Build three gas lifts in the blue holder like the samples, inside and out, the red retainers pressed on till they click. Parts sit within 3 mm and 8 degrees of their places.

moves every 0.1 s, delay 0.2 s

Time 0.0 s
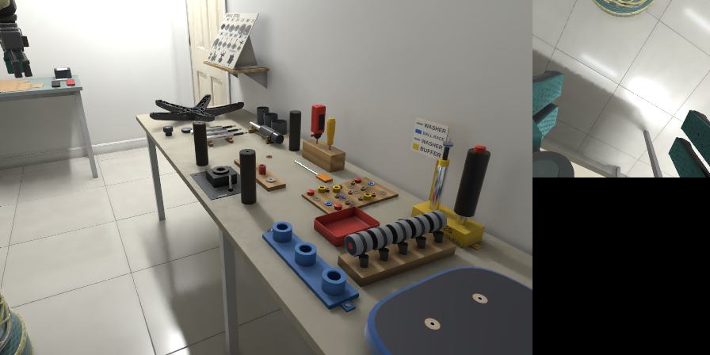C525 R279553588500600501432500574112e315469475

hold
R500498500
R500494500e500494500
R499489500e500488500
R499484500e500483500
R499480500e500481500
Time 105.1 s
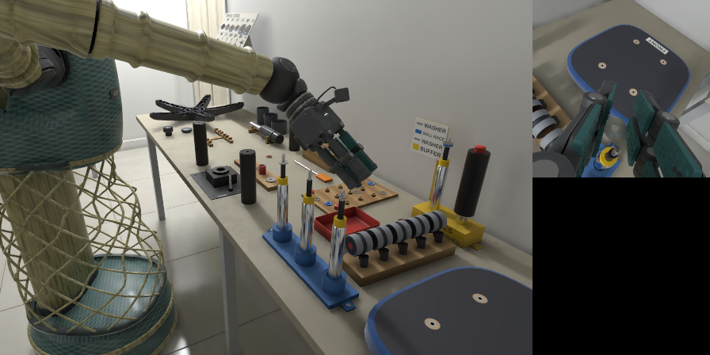C525 R541568406565564459446500416022e400496379

R496507502
R500510501
R500511501
R499511500
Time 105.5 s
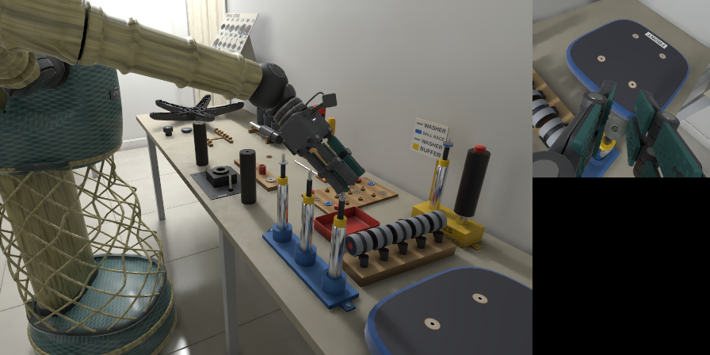C525 R538572406565564459446500416023e398498377

R500511501
R500506501
hold
hold
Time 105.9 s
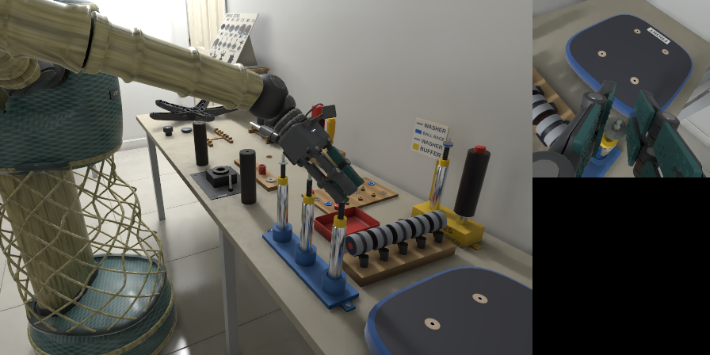C525 R538576406565564459446500416023e399499377

hold
R500500501500500500506
hold
hold
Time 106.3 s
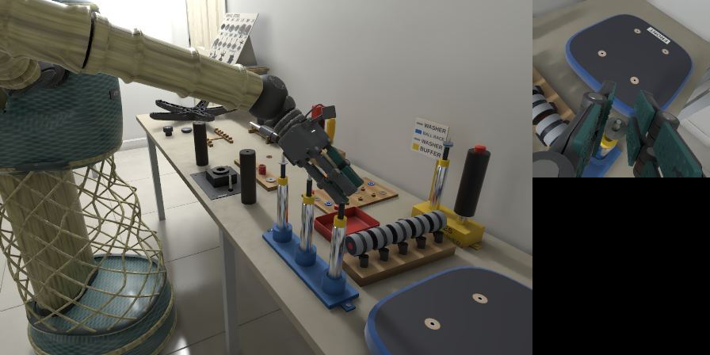C525 R538576406565564459446500416025e399499377

hold
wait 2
R500485501
R500473504
R500475516500501500500
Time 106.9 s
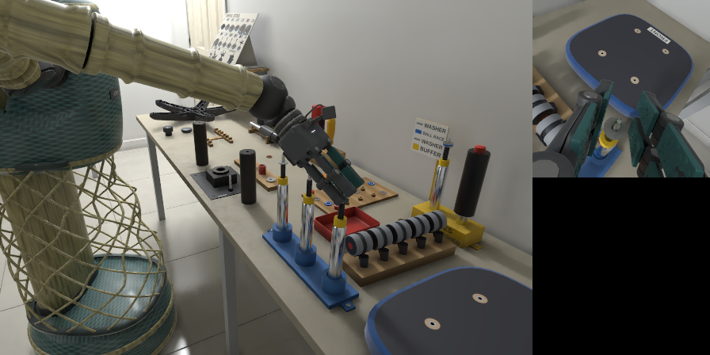C525 R538574406565564459446501416029e399498377

R501485530499502500500
R503496543499505500500
R503505551499508499500
R502511553499509499500
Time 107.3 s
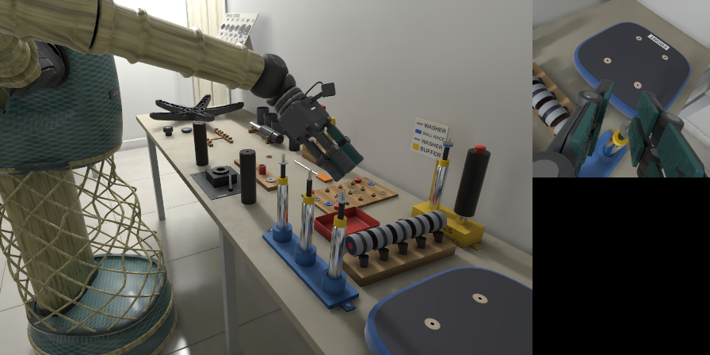C525 R538567418563564456443500418029e405493382

R501514553499510499500
R502516552498510499500e547499538
R502518552498510499500
R502521550499511499500
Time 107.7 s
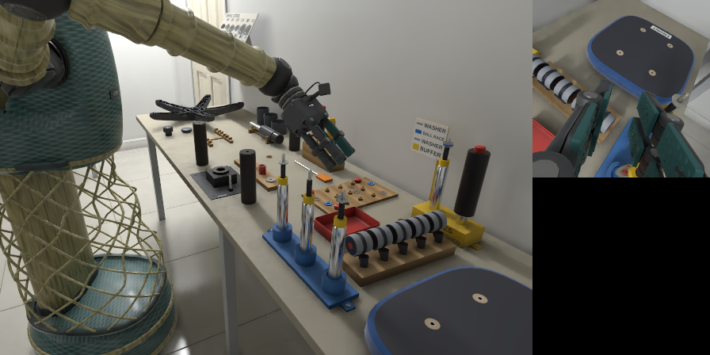C525 R539573441557562446431500427029e424490398

R501522550499511499500
R501525549498510499500
R502526548498510499500
R502528547498510499500
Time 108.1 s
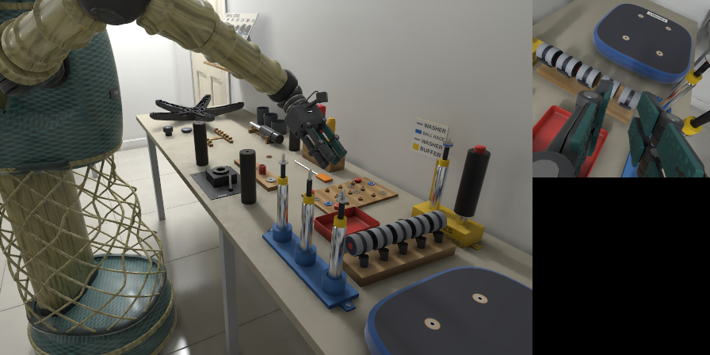C525 R540583464549560436421500439029e444493417

R501530546498510499500
R501531544499510499500
R501532544499510499500
R501534543498510499500
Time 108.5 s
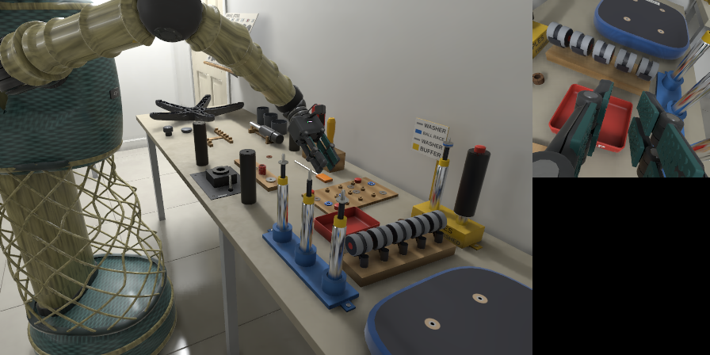C525 R541597484539557428412500453029e460503439

R502535542498510499500
R501536540499508499500
R501536536499506499500
R500533526499504500500
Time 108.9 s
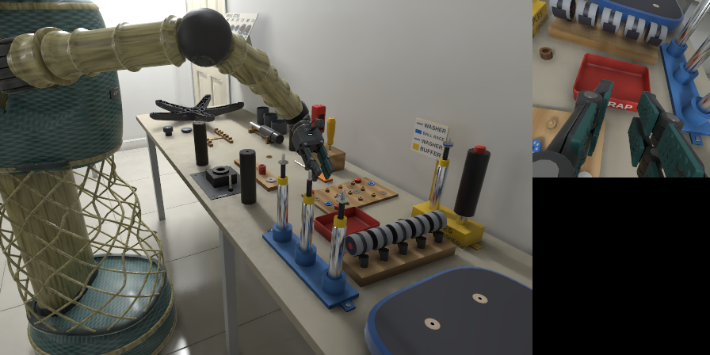C525 R541613503528555421406500467029e470518461

R500526515
R500514506
hold
R500500500
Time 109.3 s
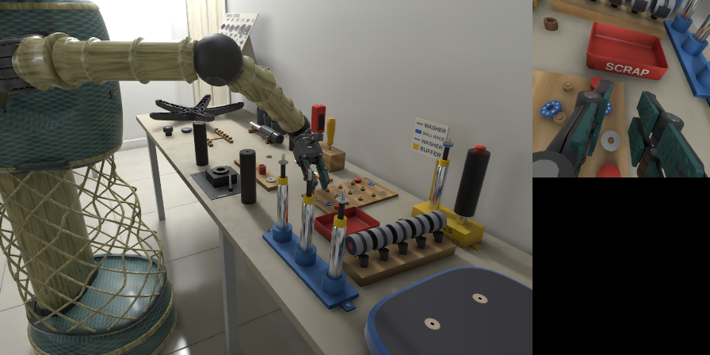C525 R541624511525554420404500470029e472528471

hold
R500501500
R499509499500498500500
R498517499500497500500
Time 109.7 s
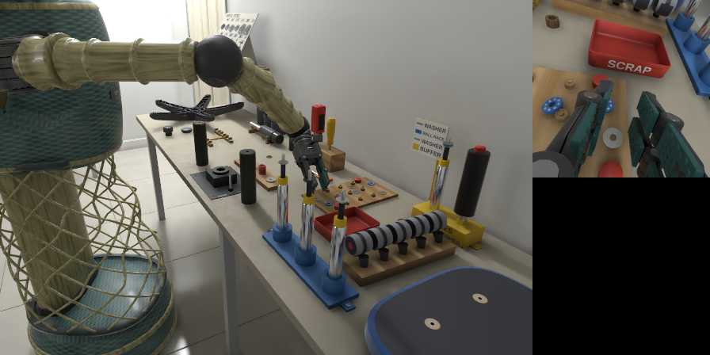C525 R542624511525555420405500470029e472528471

R498517500500498500500
R499511501
R500504501
hold
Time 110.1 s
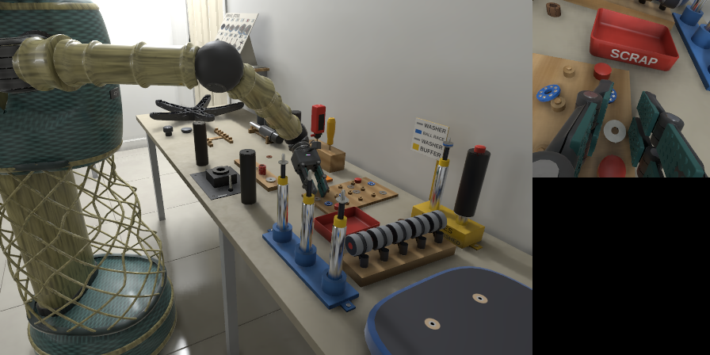C525 R541631511527554421406500467029e472532472

R500501500
hold
R500501500500500500496
hold
hold
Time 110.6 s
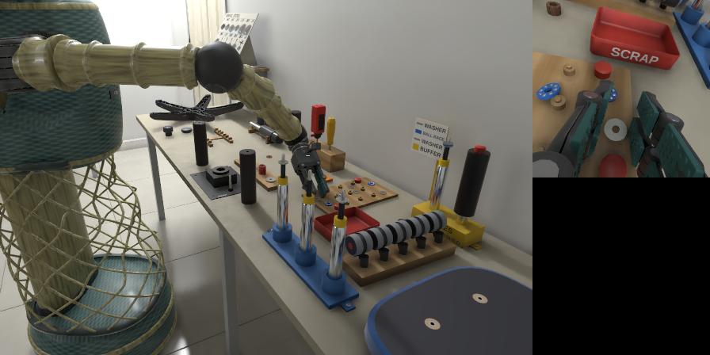C525 R541631511528554421406500467028e472532472

hold
R500501500500500500496
hold
hold
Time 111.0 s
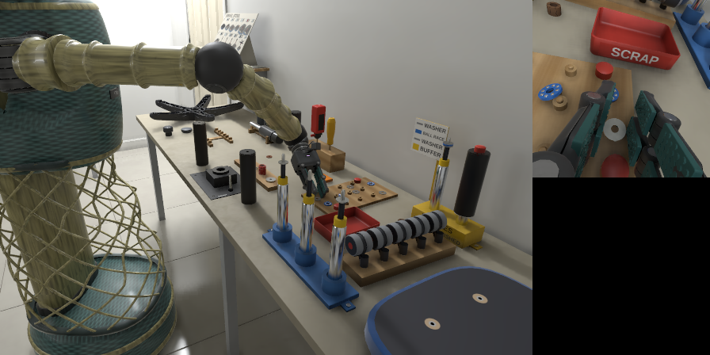C525 R541631511528554421406501467023e472532472

hold
R499501500500500501506
hold
hold
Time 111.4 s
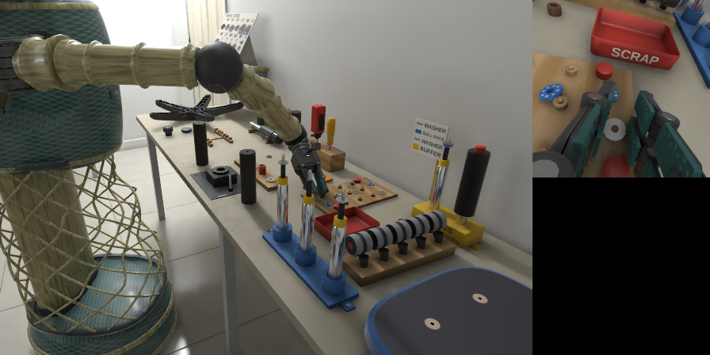C525 R541631511528554420406500467027e472532472

hold
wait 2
R501489500
R501478500
R501474500501501500500
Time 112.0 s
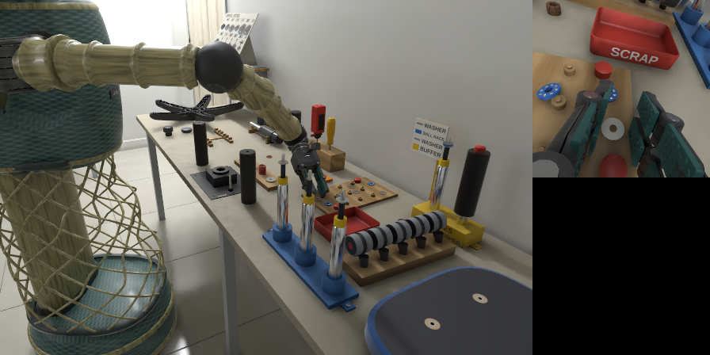C525 R541629511527554421406500467029e472531471

R501480501501503500500
R503495501
R502509501499501500500
R500509500
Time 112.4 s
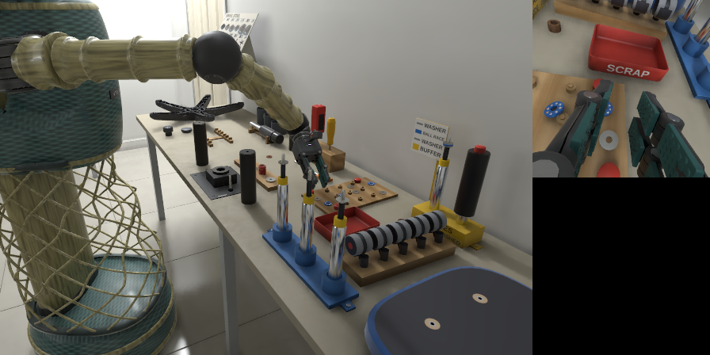C525 R542622511526555421405500470029e472526470

R500503500
hold
hold
R499508500500507500500
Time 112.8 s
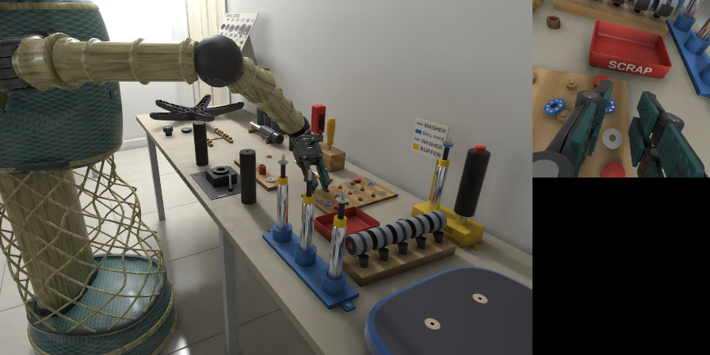C525 R542624511525554420405500470029e472528471

R498515500500513500500
R498517500500509500500
R500512500
R499506500
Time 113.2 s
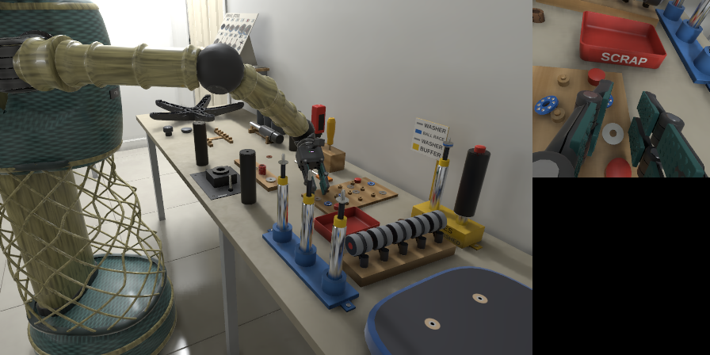C525 R541629511515554417402500482029e473534475

hold
hold
R500501500500500500495
hold
hold
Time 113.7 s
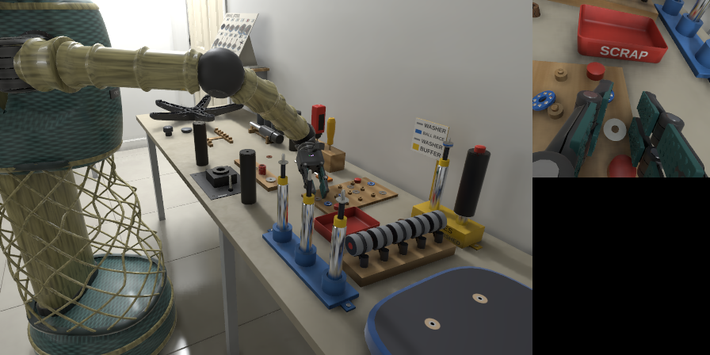C525 R541631511515554417402500482029e473535475

hold
R500501500501500500496
hold
hold
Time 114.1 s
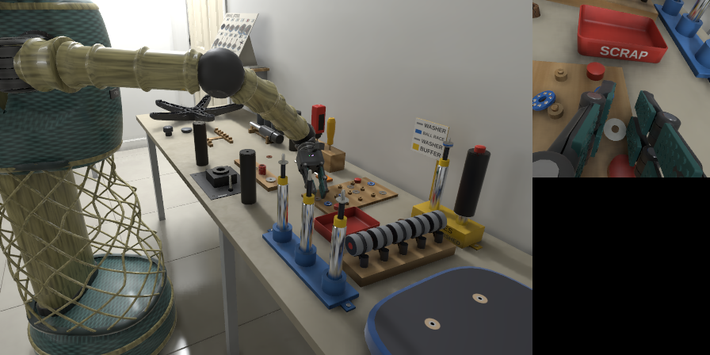C525 R541631511515554417402501482023e473535475

hold
R500486498
R499470495500499500500
R498459484500495500500e497454485
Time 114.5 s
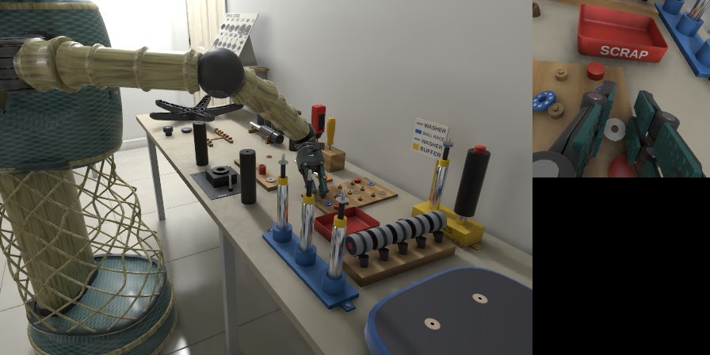C525 R541629510515555418402500482022e473534474

R495457474500491501500e492444474
R495456466500488500500e487449460
R495459463500485500500e482455452
R495460462500484501500
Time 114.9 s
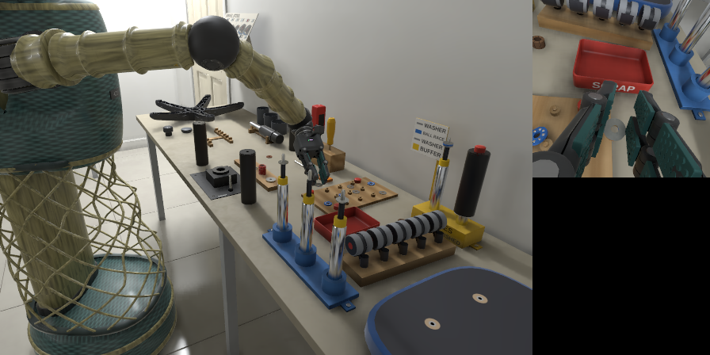C525 R540610500526554420405501469022e469513462

R494462462500484501500
R494463461500484500500
R494465459500484500500
R494466458500484500500
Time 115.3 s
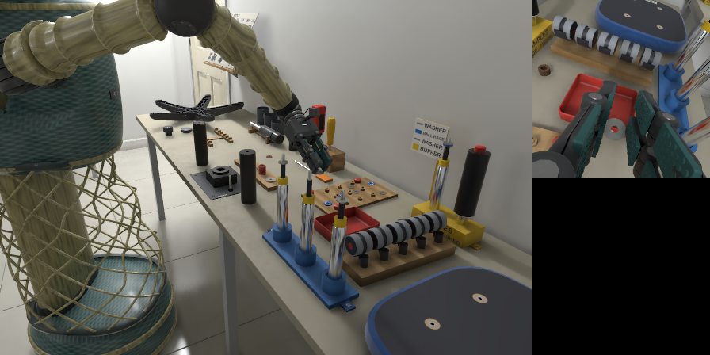C525 R537593483546554429416500446022e457495439

R494467458500484500500
R493470457500484500500
R493473455500484501500
R493475453500484500500
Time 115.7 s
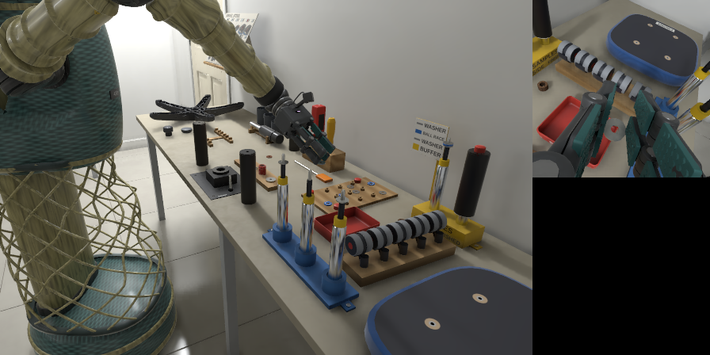C525 R535579464562554443432500427022e438483415

R493477452500484500500
R492480452500486500500
R492484453500488500500
R494494463500492500500
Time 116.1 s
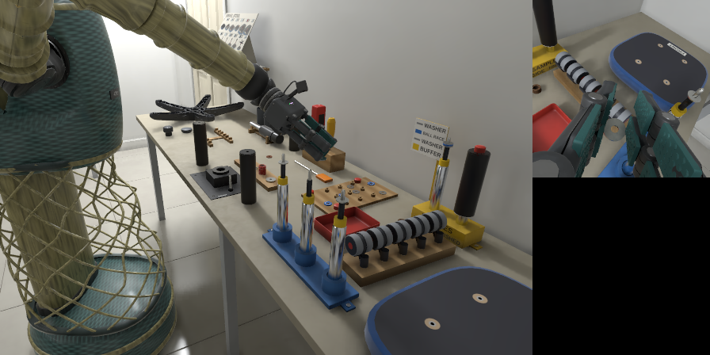C525 R531569443573554459451500413022e412482392

R496502474
R499503487500499500500
hold
hold
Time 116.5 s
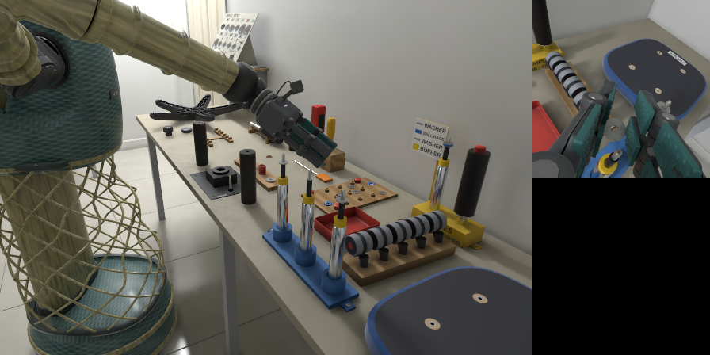C525 R529568430576555465458500409022e399486382

hold
R490501502
R481503503
R485505502
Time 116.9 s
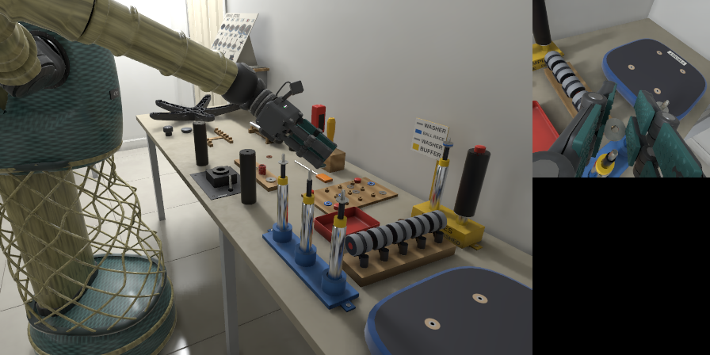C525 R528568430576555465458500409022e398487381

R496507500
R501511501
R500512501
R499511501
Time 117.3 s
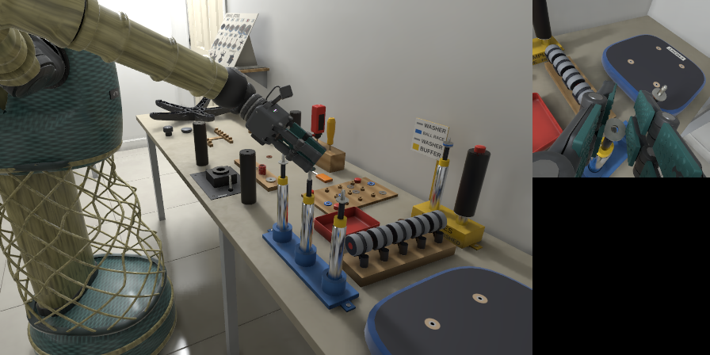C525 R524571431576555465458500409022e397489380

R500510501
R500506501
hold
hold
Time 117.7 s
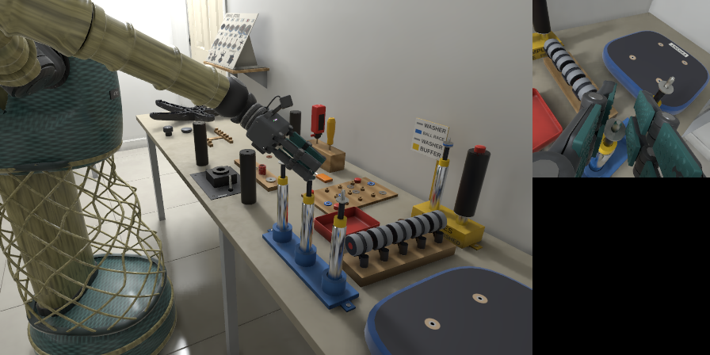C525 R524576431576555465458500409022e399490380

hold
R500500500500500500506
hold
hold
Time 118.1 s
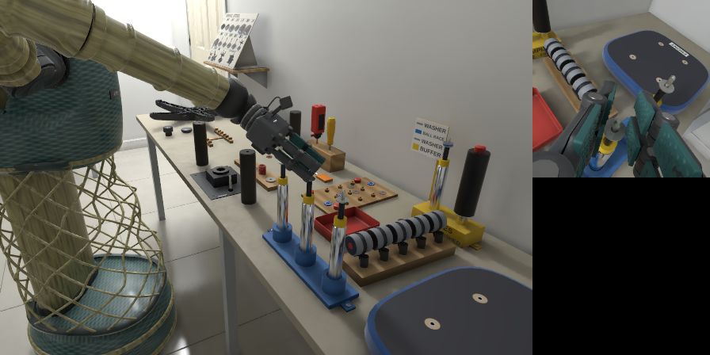C525 R524576430576555465458500409023e399490380

hold
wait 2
R500486501
R501473504
R506476514
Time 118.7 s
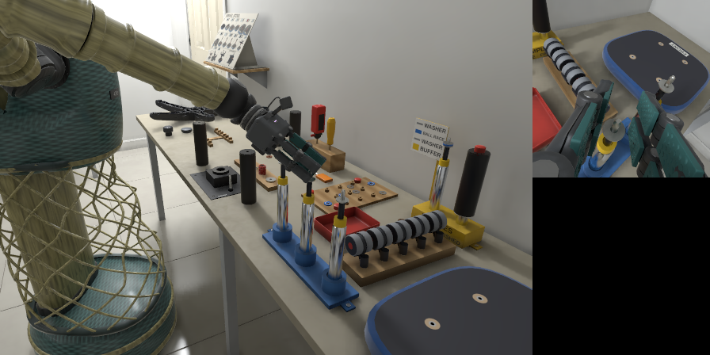C525 R524573430576554465458500409028e398489380

R512488525501499502500
R519501536502496505500
R522511544503493507500
R522517547503492509500
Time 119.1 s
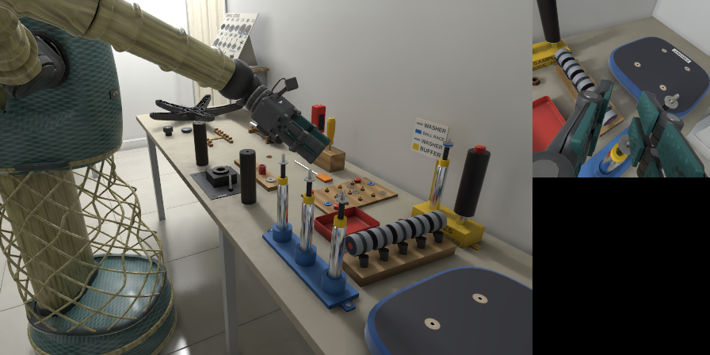C525 R529568441575558468461500408028e404483386

R522519547503492510500
R522521546503492510500
R522523545503491509500
R521525543503491509500
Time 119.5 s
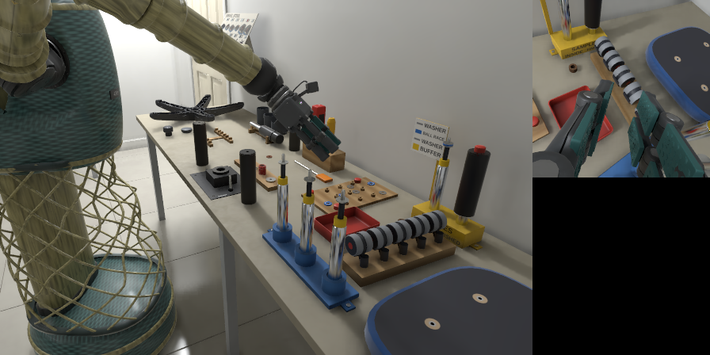C525 R539577461569570480472499404028e422480400

R520527542503492509500
R520529543502492509500
R519530541501492509500
R519531540501492509500
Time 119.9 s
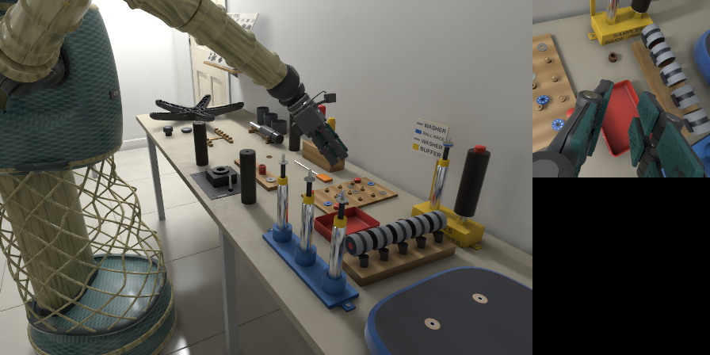C525 R549589480560579490484500401028e437482416

R519532539501493509500
R519534538501493508500
R518536538501493508500
R517537535501495506500
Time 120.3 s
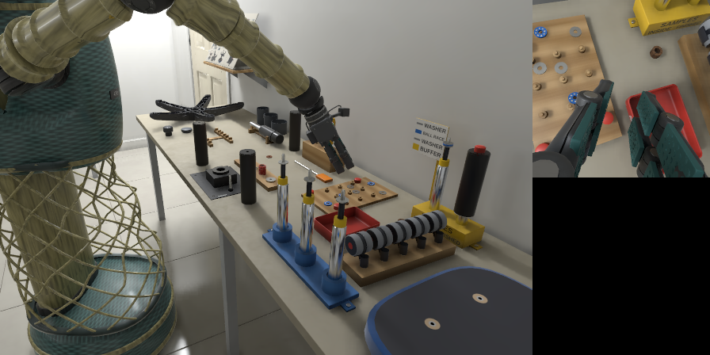C525 R557604498549587498496500400028e452491431

R515537531500496504500
R511533523
R507526513
R502514504
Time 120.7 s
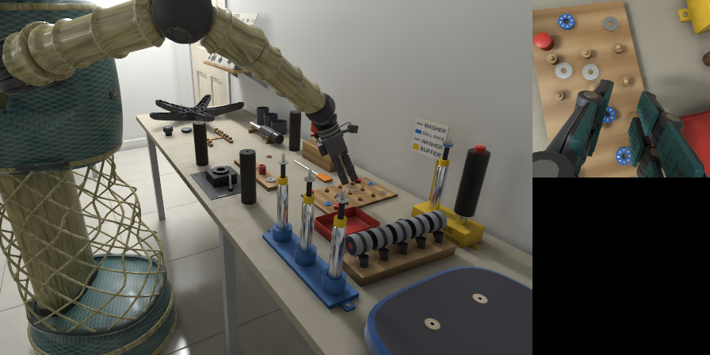C525 R564620512542591501502500400028e462504444

hold
hold
hold
R500509499
